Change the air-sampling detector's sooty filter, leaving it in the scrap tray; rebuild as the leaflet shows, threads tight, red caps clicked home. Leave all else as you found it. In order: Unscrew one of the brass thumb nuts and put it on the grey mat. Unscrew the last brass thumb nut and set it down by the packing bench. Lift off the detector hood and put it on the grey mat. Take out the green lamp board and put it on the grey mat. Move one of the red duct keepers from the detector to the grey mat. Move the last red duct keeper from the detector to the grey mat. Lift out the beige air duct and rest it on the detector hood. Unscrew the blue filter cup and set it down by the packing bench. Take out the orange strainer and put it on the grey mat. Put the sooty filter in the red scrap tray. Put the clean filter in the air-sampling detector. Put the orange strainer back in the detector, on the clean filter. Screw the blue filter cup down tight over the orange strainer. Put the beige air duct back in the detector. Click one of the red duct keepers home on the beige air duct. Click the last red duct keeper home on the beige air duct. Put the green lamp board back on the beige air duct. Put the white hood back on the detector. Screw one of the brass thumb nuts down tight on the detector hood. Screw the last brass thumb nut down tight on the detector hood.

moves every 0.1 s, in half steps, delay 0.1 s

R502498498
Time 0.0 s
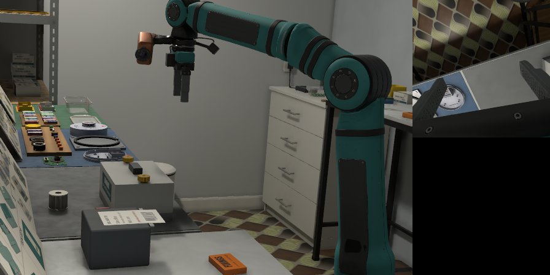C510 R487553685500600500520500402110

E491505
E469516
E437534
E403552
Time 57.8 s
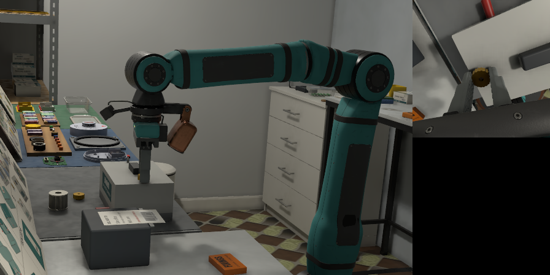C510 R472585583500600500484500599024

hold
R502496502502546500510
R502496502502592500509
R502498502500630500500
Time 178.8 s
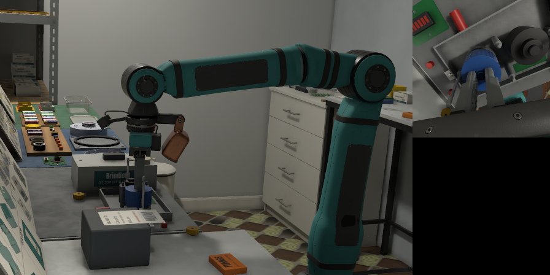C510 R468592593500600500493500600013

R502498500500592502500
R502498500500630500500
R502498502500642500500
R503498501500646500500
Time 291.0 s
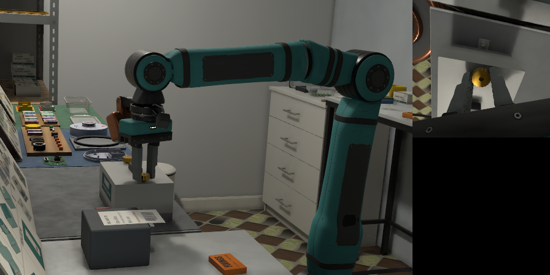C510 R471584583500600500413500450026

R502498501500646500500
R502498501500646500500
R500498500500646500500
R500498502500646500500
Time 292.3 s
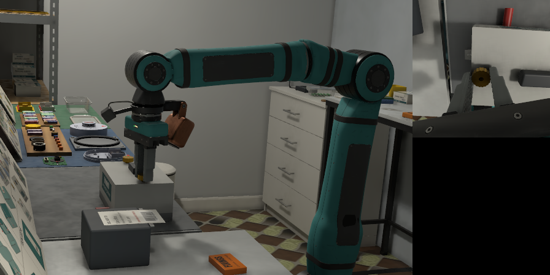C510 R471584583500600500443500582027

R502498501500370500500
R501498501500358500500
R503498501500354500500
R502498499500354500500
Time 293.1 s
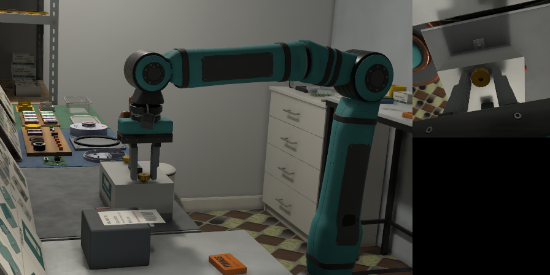C510 R471584582501600500416501446033

R502498501499352502500
R501498502500354500500
R503498501500354500500
R502498501500354500500
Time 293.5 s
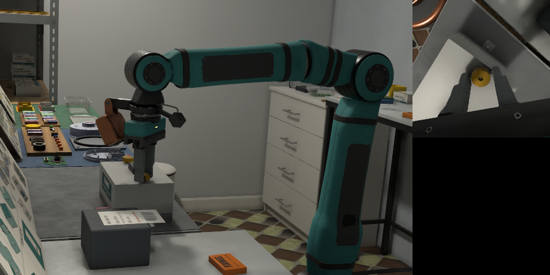C510 R471584583500600500484500401033

R502498502500354500500
R502496502500354500500
R502496501500354500500
R502498501500354500500
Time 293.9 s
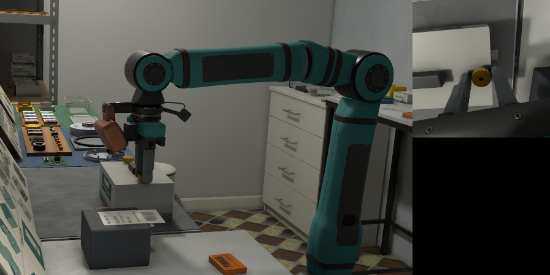C510 R471584583500600501562500422033

R501498501500354500500
R501498502500354500500
R503498501500354500500
R502498500500354498500
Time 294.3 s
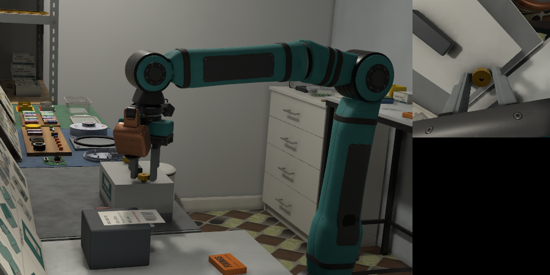C510 R471584583500600501600501493033

R502498500500354498500
R502498500500354500500
R502498501500354500500
R502498501500352500500
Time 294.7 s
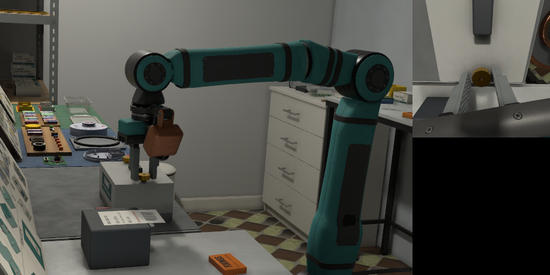C510 R471584583500600500572500569033

R501498502500352500500
R503498501500360500500
R502498499500400500500
hold
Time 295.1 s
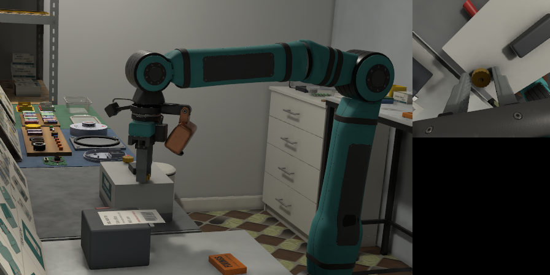C510 R471584583500600499498501600033

R502498500
hold
hold
R502498500500500500500
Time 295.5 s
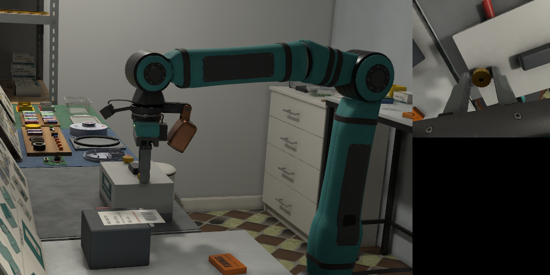C510 R472584583500600500484500599033

hold
R502498500500524500487
R502498502500568500500
R502498500500612500500
R502496500500636500500
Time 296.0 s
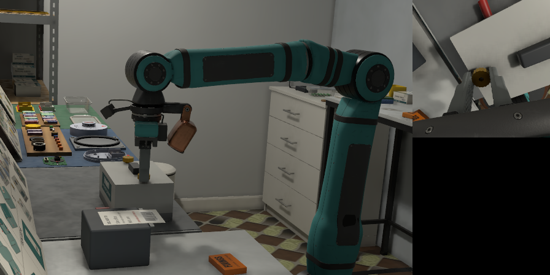C510 R471584583500600500504500600025

R502496500500644500495
R503498501500646500500
R501498502500646500500
R501496501500646500500
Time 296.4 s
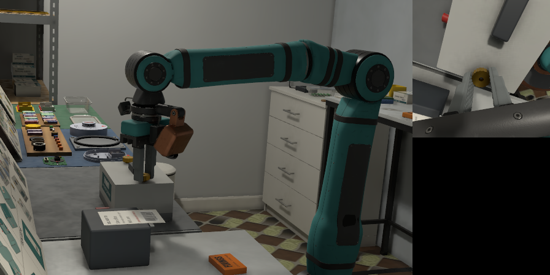C510 R471584583500600500575500566024

R502496501498646499500
R502496501498646499500
R502496500500646500500
R502496500500646500500
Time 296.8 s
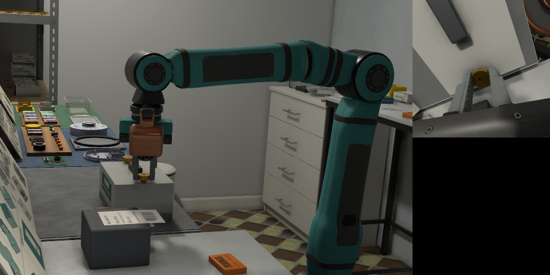C510 R471584583500600500599500489024

R502496500500648500500
R503496501500648500500
R501496502500646500500
R502496501500646500500
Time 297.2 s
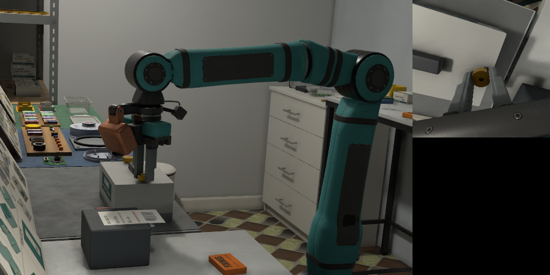C510 R471584583500600500558500418024

R502496501500646500500
R502496501500646500500
R502496500500646500500
R502496500500646500500
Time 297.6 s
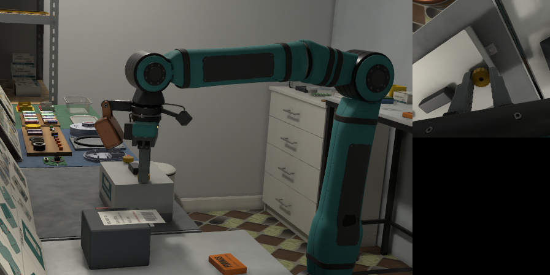C510 R471584583500600500479500402024

R502496499500646500500
R501496502500648500500
R501496501500648500500
R502496501500646500500
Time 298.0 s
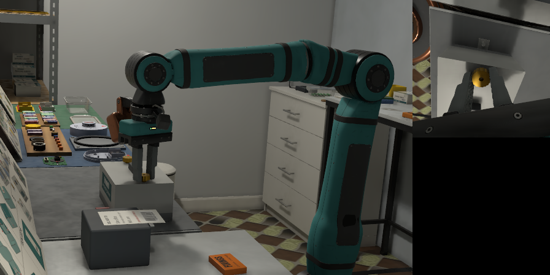C510 R471584583500600500413500451024

R502496501500646500500
R502496500500646500500
R502496500500646500500
R502496500498646500500
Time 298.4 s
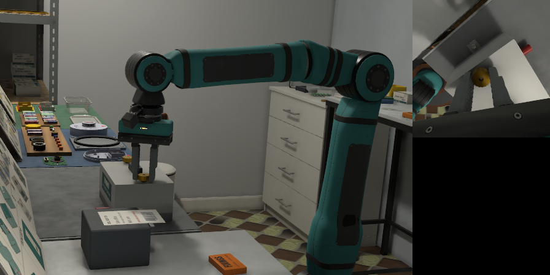C510 R471584583500600500405500531024

R503496501498622501500
R501496502500578500500
hold
hold
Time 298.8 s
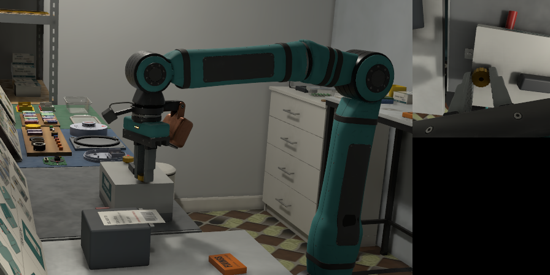C510 R471584583500600500442500581024

hold
hold
R502496501500454500510
R502496501500408500509
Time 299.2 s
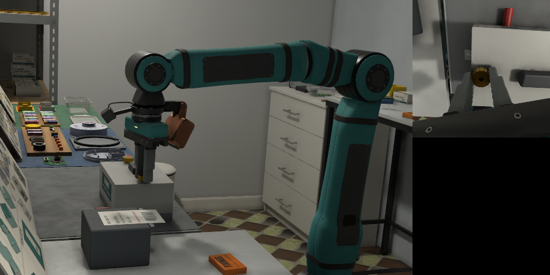C510 R471584583500600500443500582024

R502496501500370500500
R503498500500358500500
R502500499500354500500
R502498499500354500500
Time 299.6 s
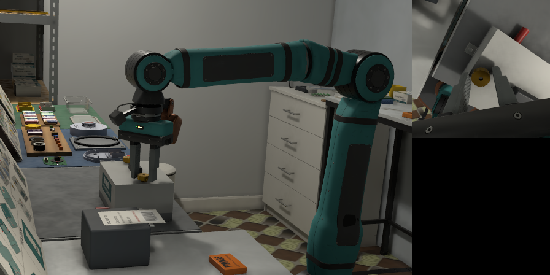C510 R471584583500600500404500527033

R502498500500352500500
R502498502500354502500
R502498501499354502500
R502498501499354502500
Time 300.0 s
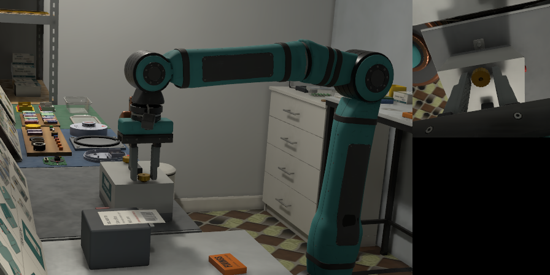C510 R471584582500600500416500446033

R502498501500354500500
R501498502500354500500
R503498501500354500500
R502498501501354502500
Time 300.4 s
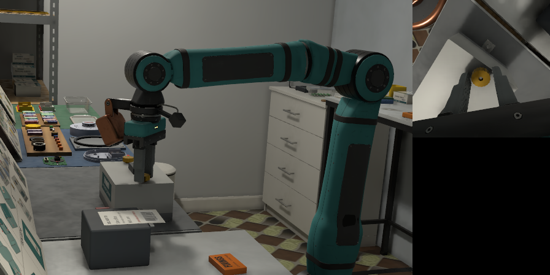C510 R471584582500600500483500401033

R502498502500352502500
R502498502500352500500
R502498501500354500500
R502498501500354500500
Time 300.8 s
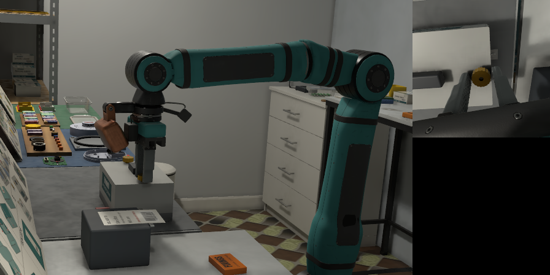C510 R471584583500600500562500422033

R503498500500354500500
R503498501500354500500
R503498501500354500500
R500498502500354500500
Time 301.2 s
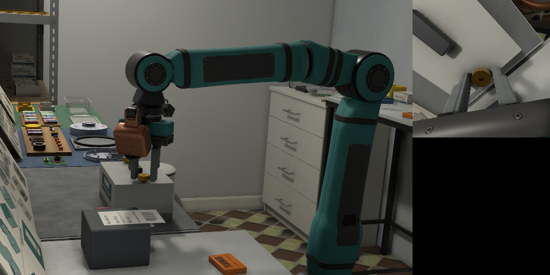C510 R472584582500600500600500494033

R500496502500354500500
R500498500500354500500
R502498501500354500500
R503498500501354498500
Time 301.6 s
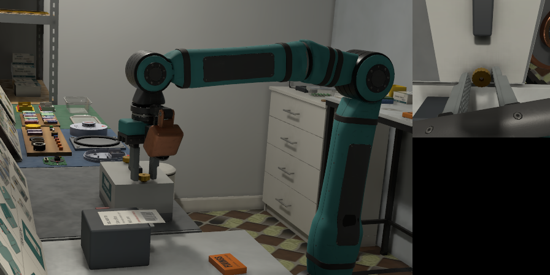C510 R471584583500600500572501570033

R503498500502354499500
R502498499500360500500
R502498501500400500500
R502498502500444500500
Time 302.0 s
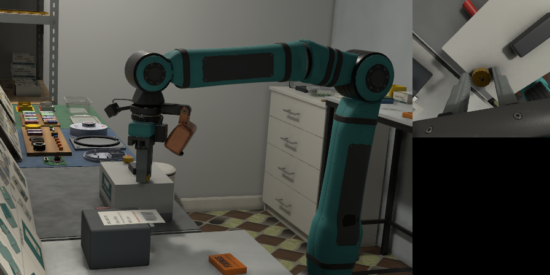C510 R471584582500600500499500600033

hold
hold
hold
hold
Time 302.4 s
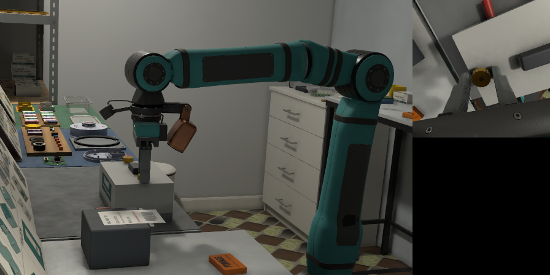C510 R471584583500600500483500599033

R502498500500548500487
R502498500500594500500
R502498500500630500500
R502498500500642500500
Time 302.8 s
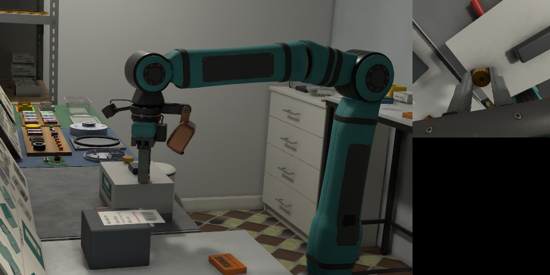C510 R471584583500600500523500597026

R502498501500646500493
R501498502500648500504
R501498502500646500500
R502498501500646500500
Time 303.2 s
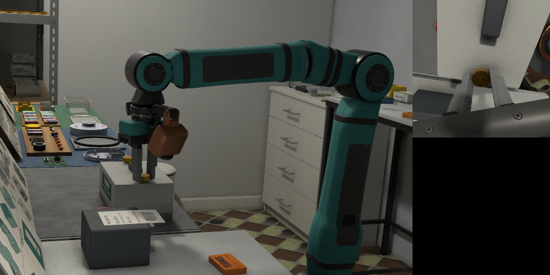C510 R471584583500600500587500549026

R502498501500646500500
R502498501500646500500
R502498500500646500500
R502498500500646500500
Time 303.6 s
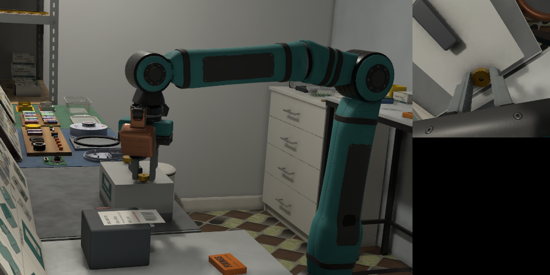C510 R471584583500600500595500468026

R502498499500648500500
R500498500500648500500
R501498501500646500500
R502498501500646500500
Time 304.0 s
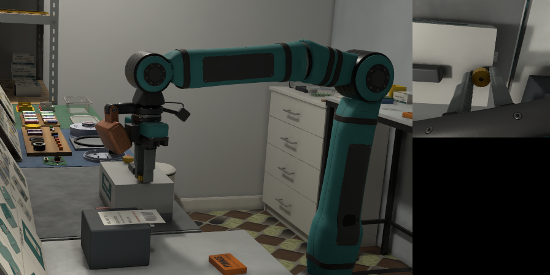C510 R472584583500600500540500408026

R502498501500646500500
R502498500500646500500
R500498500500646500500
R500498500500646500500
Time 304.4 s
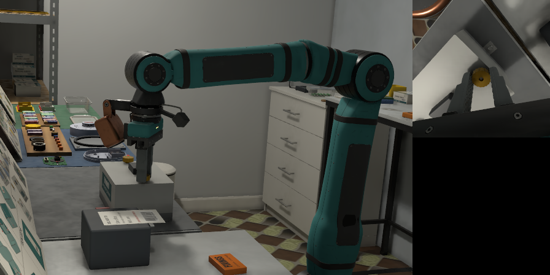C510 R472584583500600500459500409026

R500498500500648500500
R501498502500648500500
R501498501500646500500
R502498501500646500500
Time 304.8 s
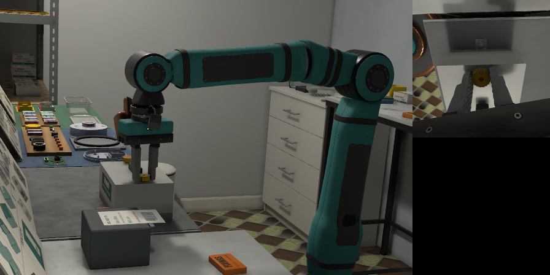C510 R471584583500600500405500470026

R502498501500646500500
R502498500500646500500
R500498500500646500500
R501498502500640500500
